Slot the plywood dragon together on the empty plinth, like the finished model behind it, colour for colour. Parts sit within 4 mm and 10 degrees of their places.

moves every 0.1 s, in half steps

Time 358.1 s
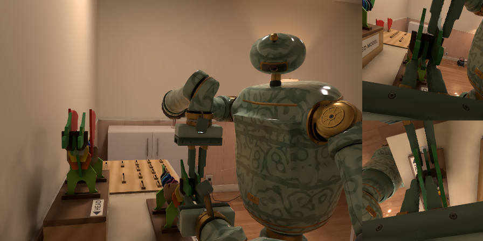C507 R515555414499600499403499476012e498516483 L512567411477499597597501523017e597572364

hold
hold
R500476500 L509498475
R500454500 L517498449
R502444500 L519496432
R502444501 L521496431
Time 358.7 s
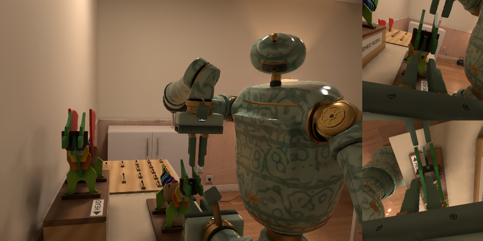C507 R515547414499600499403499476012e499511483 L515567400477499597597501523017e599569361

R500444502 L528492438502492501500
R500448502 L537484450505482503500
R502468501 L543478473507474504500
R502488500 L542474496507468504500
L541472509507466504500
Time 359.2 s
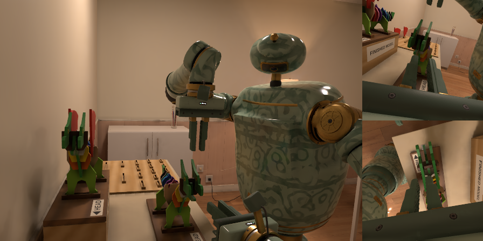C507 R515538414499600499403499476012e501503483 L525563391457493590590502543017e616567359

L542470511507466504500
L541472509509466504500
L543472508509466504500
L543472508510466506500
L541474507509470504500
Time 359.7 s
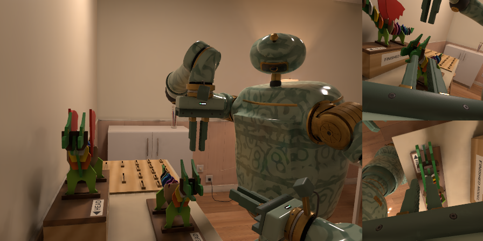C507 R515538414499600499403499476012e501503483 L536555393431485571572501570017e642567368

L526484504507480503500
L511494502
hold
hold
hold
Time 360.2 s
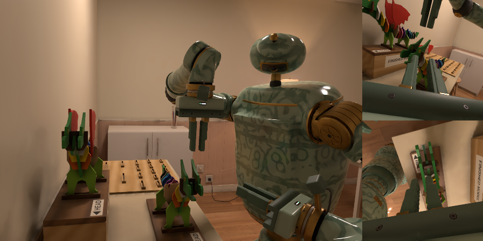C507 R515538414499600499403499476012e501503483 L538554393427483566567499574017e648568373

B497496505
B493488513
L501498504 B488478523
B484469532
R501498506 B480462540
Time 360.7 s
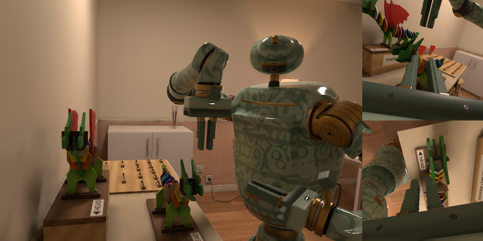C507 R521538419499600499405499469012e502503486 L546554400422483561562499579017e655568385

B477457546
B475452551
B474449554
B473448555
B473449554
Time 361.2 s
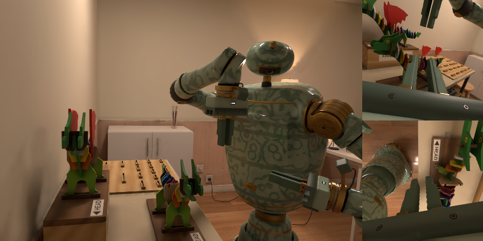C507 R536538434500600499413499451012e504503495 L564554420412483545546499589017e673568425

B475451551
B477455547
B479460542
B483468535
B487476526
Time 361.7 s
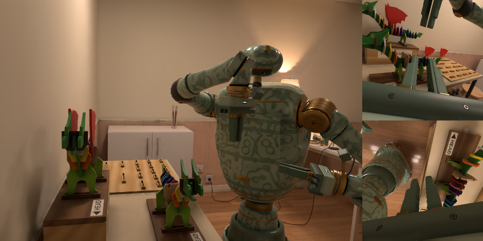C507 R546538448500600498421499438012e504503504 L575553438406483531531500595017e683568463

B491485516
hold
hold
hold
hold
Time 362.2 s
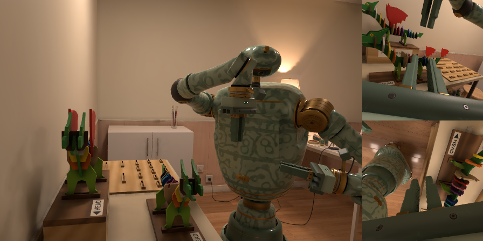C507 R547538449500600499422499437012e504503505 L576554440406483529530499596017e684568469

hold
R469510534500504500500
R437520562500508500523
R418526579500512500500
R418524581500512500500
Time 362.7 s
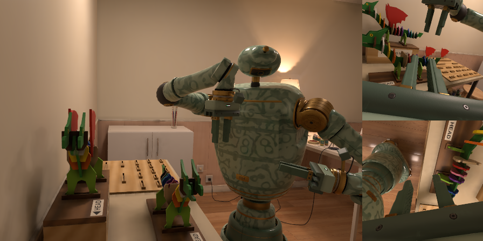C507 R534543462500600498419498442035e490507513 L576554440406484529530499596017e684568469

R419524577500512502500e415532567
R417524573502510501500e422534572
R414526570502510500500
R411526568502510500500
R409524567502510501500
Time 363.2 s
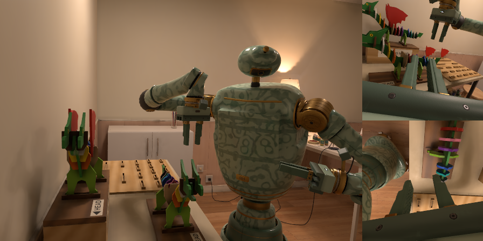C507 R512549480499600498414498450035e470515533 L576554440406483529530499596017e684568469

R408524563502510501500
R405524559500510502500
R405524558500510502500
R402522556500508502500e473516593
R401520552500508500500
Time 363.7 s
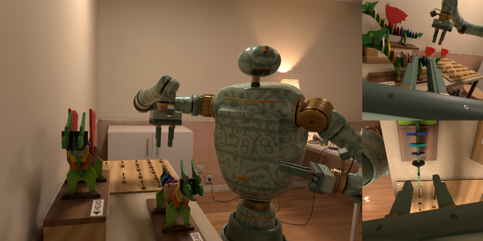C507 R487555495498600498410497457035e460519558 L576554440406483529530499596017e684568469

R403522550500508500500
R400522548500508502500
R400520546502508501500
R400520546500508502500
R400520544500508502500
